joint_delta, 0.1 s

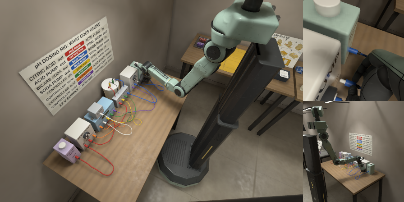R joints 27 14 81 -10 -80 87, 576 -258 902, 37 32 -87, -24 -87 -42, 2, tips 22 40 129, 24 68 131, 8 54 77, -14 52 68. Torso joints 830. Base. Camera 207 738 1976, 16 -60 -78, -96 -29 3

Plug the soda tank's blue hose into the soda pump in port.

R499505492500503501498t500504499i500495498m500500500r500500500
